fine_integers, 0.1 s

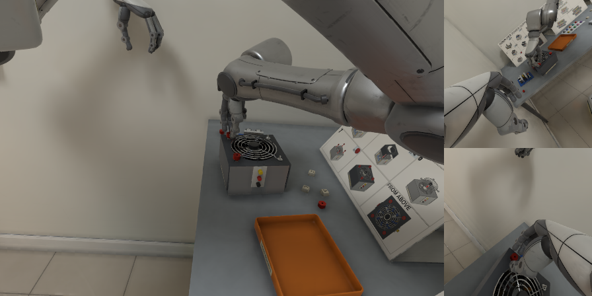R 530 -67 114, 1 3 -100, 56 83 3, 23, tips 15 31 134, 26 70 135, 7 70 135, -11 43 71. L 502 256 270, 0 0 -100, -56 83 0, 49, tips 13 -18 134, 25 -84 135, 6 -84 135, -11 -84 131. Base. Camera -1 -447 438, 69 52 -50, 63 -77 7
53023,-6651,11363,-9223,-29978,-539,2257,1535,3110,13424,2559,7005,13510,715,6969,13545,-1077,4338,7110,50187,25617,27039,9159,-30028,69,4920,1331,-1847,13399,2477,-8390,13545,635,-8383,13517,-1128,-8437,13129,0,0,0

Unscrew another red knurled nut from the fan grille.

53141,-6583,11328,-16213,-27184,-577,2254,1499,3100,13421,2559,7020,13589,715,6971,13542,-1058,4347,7070,50193,25654,27015,9163,-30026,72,4942,1310,-1820,13400,2473,-8389,13516,682,-8381,13526,-1131,-8388,13126,2,-4,-2
